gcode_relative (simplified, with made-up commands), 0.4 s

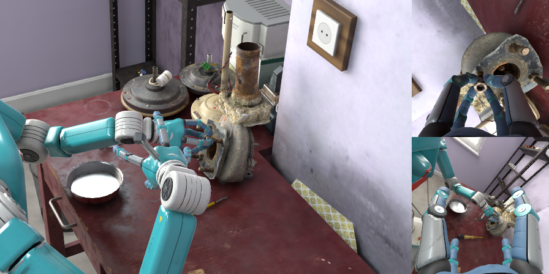R 371 -269 377, 16 94 -29, 96 -23 -19, 126, tips 0 -73 123, 72 0 123, 0 72 123, -72 0 123. L 644 -24 147, 92 -23 -31, -36 -20 -91, 20, tips 0 17 123, 15 0 124, 0 -16 124, -15 0 123. Camera -99 -1242 1227, 41 68 -60, 87 -49 5

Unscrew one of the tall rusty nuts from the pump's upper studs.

T2 G91 G1 X-0.4 Y0.9 Z0.0 A30.3 B-4.7 C-11.6 S31.1
T2 M100 (thumb) 0.0 7.8 0.7
T2 M100 (index) 10.0 0.0 0.4
T2 M100 (middle) 0.0 -10.1 0.7
T2 M100 (ring) -8.7 0.0 0.8
